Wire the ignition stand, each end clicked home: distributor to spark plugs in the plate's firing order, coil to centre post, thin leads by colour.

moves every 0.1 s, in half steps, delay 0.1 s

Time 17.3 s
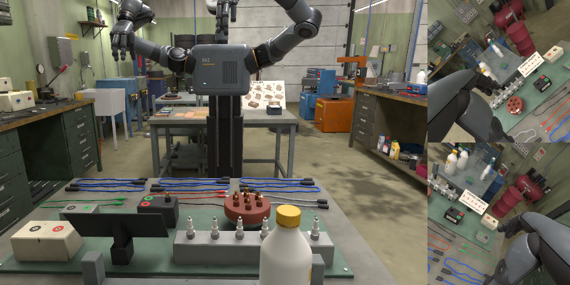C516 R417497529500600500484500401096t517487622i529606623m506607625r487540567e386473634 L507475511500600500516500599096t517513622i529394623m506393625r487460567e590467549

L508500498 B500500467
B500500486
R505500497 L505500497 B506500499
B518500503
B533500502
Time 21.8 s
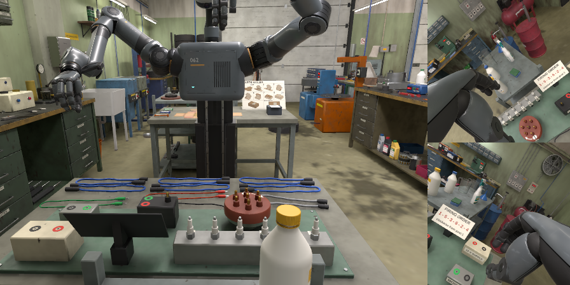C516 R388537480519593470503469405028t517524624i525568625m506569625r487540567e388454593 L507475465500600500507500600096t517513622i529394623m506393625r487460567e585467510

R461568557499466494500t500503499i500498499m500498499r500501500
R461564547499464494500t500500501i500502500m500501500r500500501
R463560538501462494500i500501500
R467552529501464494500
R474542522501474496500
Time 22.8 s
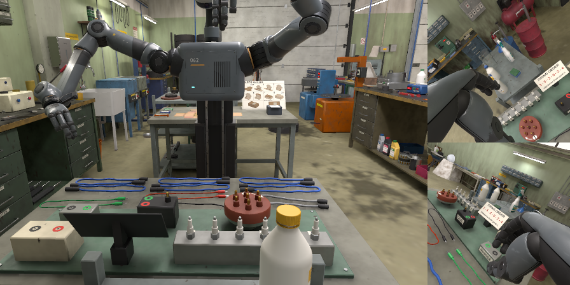C516 R374563499538591482542466416024t517527624i525567624m506567624r487540567e377470582 L507475465500600500507500600096t517513622i529394623m506393625r487460567e585467510

hold
hold
hold
L496500501500500502500
L490504502501498506500
L484506503502496512500
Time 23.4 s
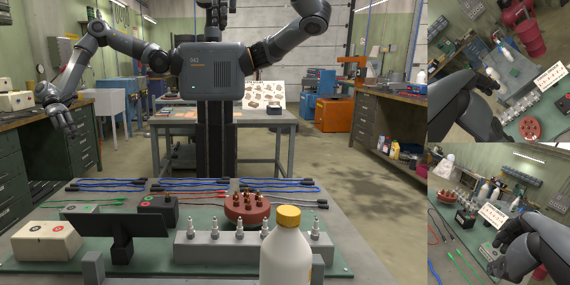C516 R374562499538591482542466416024t517527624i525567624m506567624r487540567e377470582 L506476465498600500507500600096t517513622i529394623m506393625r487460567e585467510

L477508505503496516500e502500502
L471508508506496519500e503496504
L465510509507492523500
L458512513510490529500e500504498
L452514516515490532500e500502500
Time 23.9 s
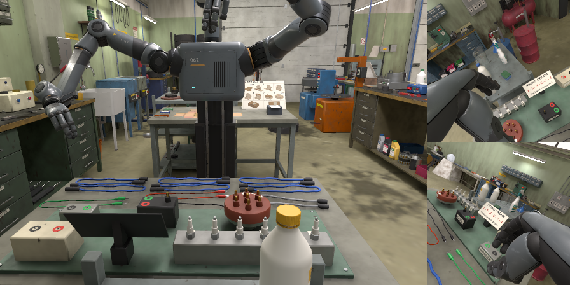C516 R374562499538591482542466416024t517527624i525567624m506567624r487540567e377470582 L498478467481598505501495600096t517513622i529394623m506393625r487460567e585468510

L448512517518486537500e500500500
L443510520521484541500e500504498
L440508525525482544500e502506498
L438508527532478546500e500504498
L439504529538474547500e502506498
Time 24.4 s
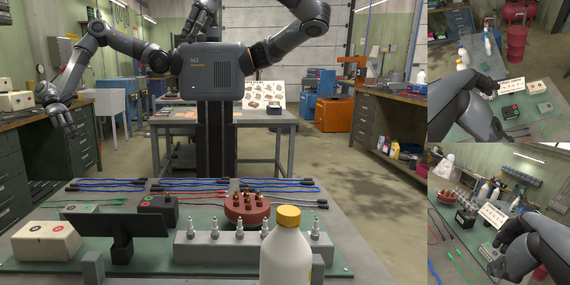C516 R374562499538591482542466416024t517527624i525567624m506567624r487540567e377470582 L481480473446582518492474596096t517513622i529394623m506393625r487460567e585469509

L441500529545472550500e499508496
L441496529551468551500e502508498
L444494526560466551500e502508498
L448490523568462551500e502508498
L453488518574460550500e502508498
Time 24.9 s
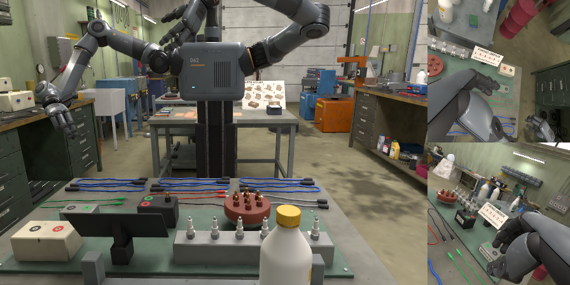C516 R374562499538591482542466416024t517527624i525567624m506567624r487540567e377470582 L463478481410537525490428569096t517513622i529394623m506393625r487460567e585470509

L457488511580456549500e502508498
L464490503587454545500e501510496
L469492496595454544500e501510496
L475494487599454543500e502510498
L481500479605452541500e502510498
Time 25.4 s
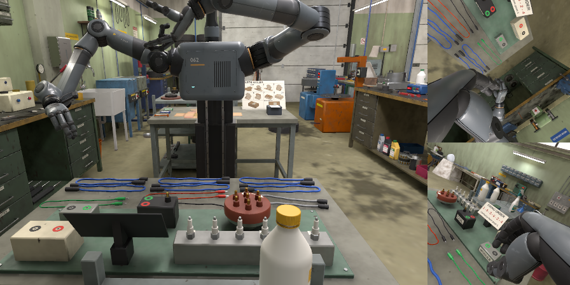C516 R374562499538591482542466416024t517527624i525567624m506567624r487540567e377470582 L452473481401486490514401495096t517513622i529394623m506393625r487460567e585472508

L486506472609452541500e499510496
L487514468613452540500
L489524466614454539500
L487530466616454539500
L485538466619454541500
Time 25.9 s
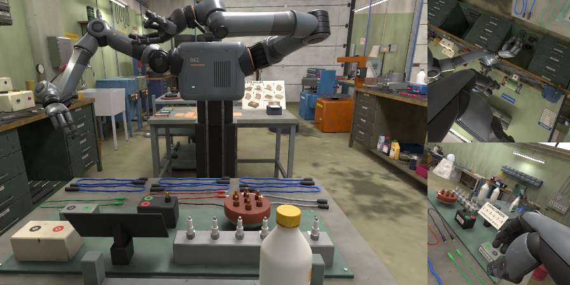C516 R374562499538591482542466416024t517527624i525567624m506567624r487540567e377470582 L449477471425495434562461432096t517513622i529394623m506393625r487460567e584475506

L480544472619452543500
L473556477620452544500e467520480
L463566487617450543500e456522476
L457576499613448540500e446524475
L453586512605448533500e437526474
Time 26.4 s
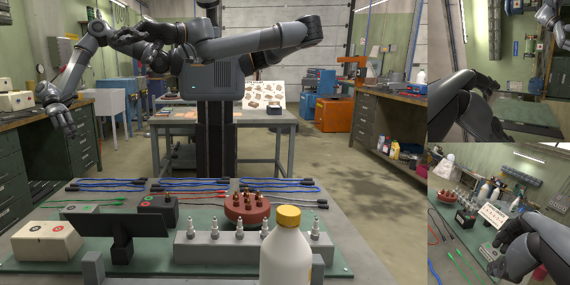C516 R374562499538591482542466416024t517527624i525567624m506567624r487540567e377470582 L443494464449553432582553479096t517513622i529394623m506393625r487460567e577479502

L454594526596448527500e432530475
L461600539586448521500e428530480
L469602549579448514500e430524486
L479602557569448506500e429524490
L489600564559450500500e433526494
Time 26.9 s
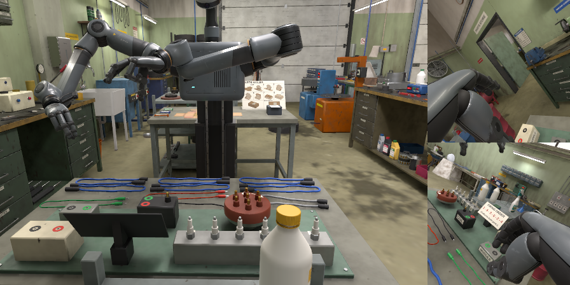C516 R374562499538591482542466416024t517527624i525567624m506567624r487540567e377470583 L433522474459586470558549564096t517513622i529394623m506393625r487460567e559486496

L498596568552450495500e436526497
L508590568543452491500e441522500
L516580568534456489500e446518503
L522570567528460486500e448518507
L526560564521464485500e453516508
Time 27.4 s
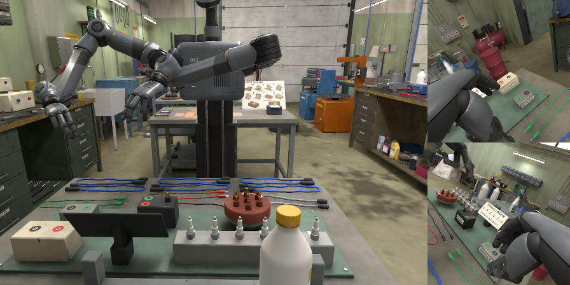C516 R374562499538591482542466416024t517527624i525567624m506567624r487540567e377470582 L435547493472596495523512597096t517513622i529394623m506393625r487460567e543493496

L526550558515468485500e457516509
L527540552511472483500e459514509
L526534546509476484500e465510509
L524526538505480487500
L521520530504484489500
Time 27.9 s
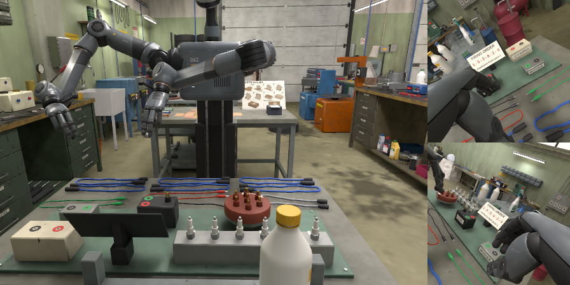C516 R374562499538591482542466416024t517527624i525567624m506567624r487540567e377470582 L442559508486599501496499600096t517513622i529394623m506393625r487460567e532497498

L515514523502488491500
L512508516
L506504509500496498500
L503502504500498498500
hold
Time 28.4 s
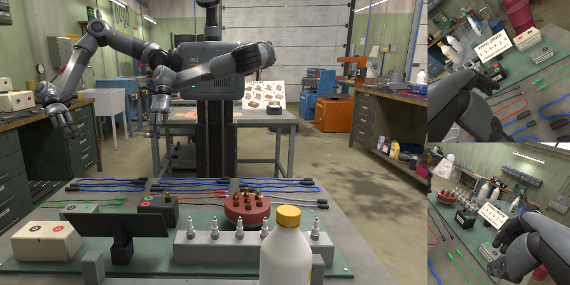C516 R374562499538591482542466416024t517527624i525567624m506567624r487540567e377470582 L446562513492600501488498599096t517513622i529394623m506393625r487460567e528499499

hold
hold
L500512500t500495502i499505501m500506500
L500526500t500489502i499511501m500511500
L502532500t500489502i499511501m500512500e498506500
L502532500t500490500i499512500m500512500
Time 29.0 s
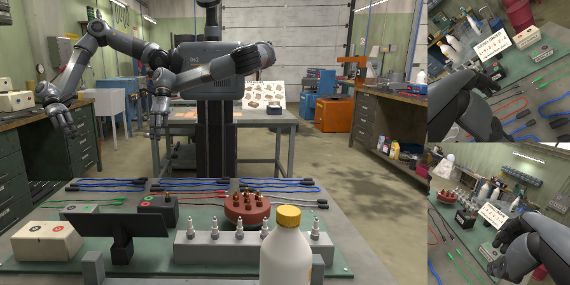C516 R374562499538591482542466416024t517527624i525567624m506567624r487540567e377470582 L446565513492600501488498599093t517509623i528400625m506398625r487460567e527500500

L500532500t500490500i499512500m500512500
L500532500t500490500i499511500m500512500
L500532500t500488500i499511500m500512500
L500532500t500489500i499512500m500512500
L500532502t500490500i499512500m500512500
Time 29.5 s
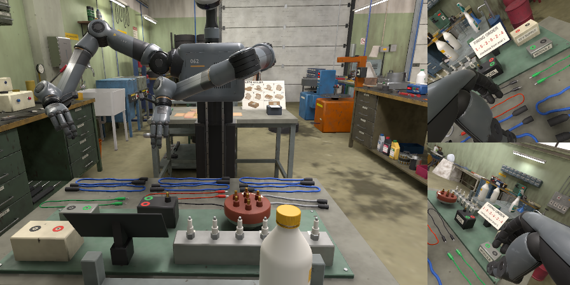C516 R374562499538591482542466416024t517527624i525567624m506567624r487540567e377470583 L446574513492600501488498599059t517492624i527417625m506417625r487460567e526503500

L502532500t500491500i499512500m500512500
L502532500t500491500i499506500m500511500
L500532500t500490500i499506500m500505500
L500532500t500496500i500502500m500501500e495510505
L500532500t500492498i499508498m500505498r500500499e495508505
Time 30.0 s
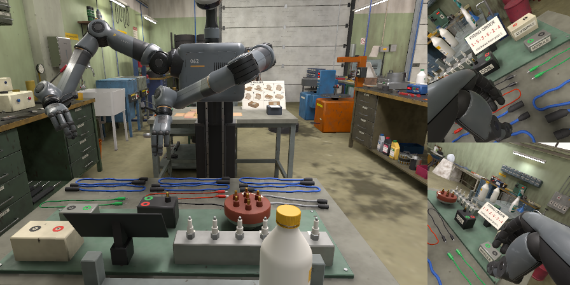C516 R374562499538591482542466416024t517527624i525567624m506567624r487540567e377470583 L446583513492600501488498599029t517478624i525432625m506434625r487460567e525508501

L500532502t500498500i500502500m500502500e495512505
L502534500t500496499i500502499m500502499e498512502
L500532500t501487497i500505499m500505499r500500498
L500530500500500502500t499500500i500499500m500499500r500500501
L500530500t500494499i500503500m500503500r500500499
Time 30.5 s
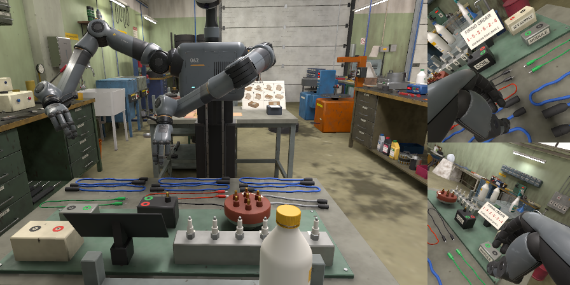C516 R374562499538591482542466416024t517527624i525567624m506567624r487540567e377470582 L446592513492600501488498599017t517470623i525437624m506437624r487460566e523511503

L500532500t499505502i500496501m500497501r500500501
L500532500
L500532502r500500501
L500532500
L502530500
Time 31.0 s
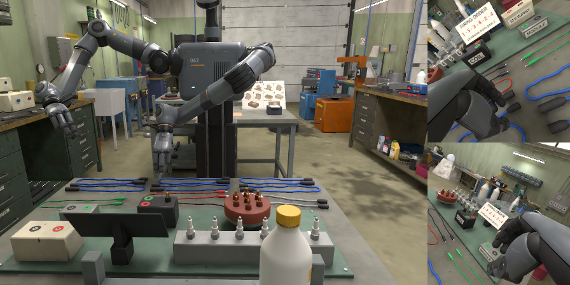C516 R374562499538591482542466416024t517527624i525567624m506567624r487540567e377470582 L446600513491600501488498599018t517470624i525436624m506436624r487460566e522516504

L500518500e503518505
hold
hold
hold
L501514473500502500500
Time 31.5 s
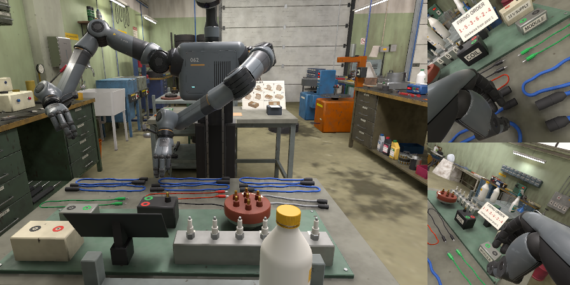C516 R374562499538591482542466416024t517527624i525567624m506567624r487540567e377470582 L446605513492600501488498599019t516470624i525435624m506436624r487460567e523519505

L500530451
L500534461
L500526488e506524507
L499516513e508536511
L497508525e509540512
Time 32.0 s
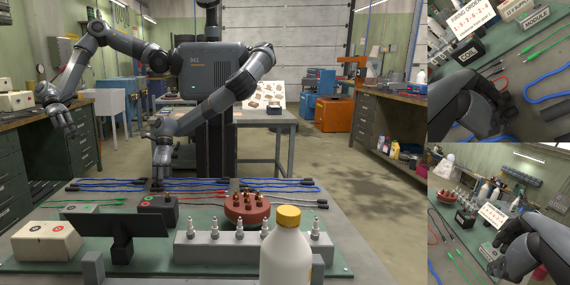C516 R374562499538591482542466416024t517527624i525567624m506567624r487540567e377470582 L446611506492600502489497599019t516471624i525435624m506436624r487460567e524522506

L498504519e508530511
L499504504e508522509
L499510494e509520506
L500514492e508520507
hold
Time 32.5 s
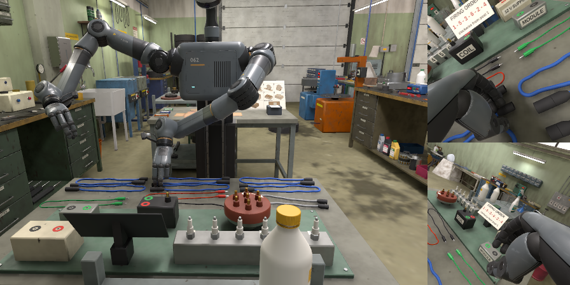C516 R374562499538591482542466416024t517527624i525567624m506567624r487540567e377470582 L445613509491600502489498599020t515472624i525435625m506436624r487460567e526530508

Lt502499499
hold
Lt502498500
Lt503497500
L503506495
